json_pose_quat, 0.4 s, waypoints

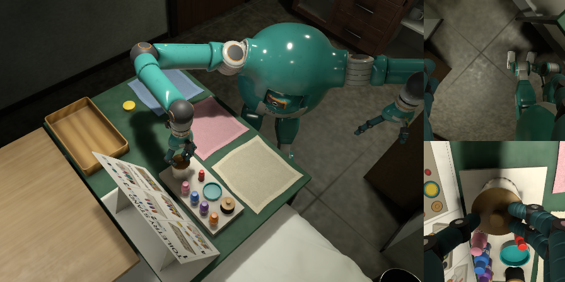R 471 -364 121, 6 -4 -100, -75 65 -7, 31, tips 0 -25 145, 12 23 146, -12 24 147. L 331 301 223, 0 0 -100, 0 -100 0, 126, tips 0 75 145, 12 -74 147, -12 -74 147. Base. Camera 1049 -225 1057, -58 -3 -81, -13 99 5
{"right": {"position": [0.471, -0.364, 0.121], "rotation": [0.019, -0.415, 0.909, -0.031], "gripper": 0.031, "thumb": [0.000, -0.025, 0.145], "index": [0.012, 0.023, 0.146], "middle": [-0.012, 0.024, 0.147]}, "left": {"position": [0.331, 0.301, 0.223], "rotation": [0.001, 1.000, 0.001, 0.000], "gripper": 0.126, "thumb": [0.000, 0.075, 0.145], "index": [0.012, -0.074, 0.147], "middle": [-0.012, -0.074, 0.147]}, "base": [0.000, 0.000, 0.000]}

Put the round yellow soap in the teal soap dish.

{"right": {"position": [0.469, -0.366, 0.142], "gripper": 0.065, "thumb": [0.000, -0.042, 0.145], "index": [0.012, 0.040, 0.146], "middle": [-0.012, 0.041, 0.147]}, "left": {"position": [0.331, 0.302, 0.223]}}
